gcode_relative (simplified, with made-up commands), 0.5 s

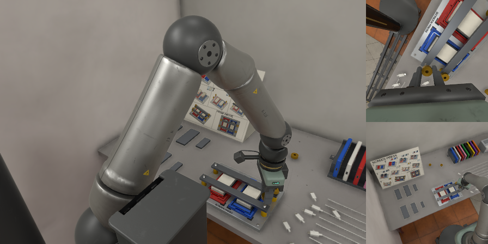R -109 -428 92, 0 0 -100, 62 -79 0, 27. Camera -318 177 757, 54 -64 -55, -79 -62 -5

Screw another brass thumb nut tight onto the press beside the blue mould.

G91 G1 X-0.5 Y2.6 Z-12.7 A-0.1 B0.2 C1.2 S20.6
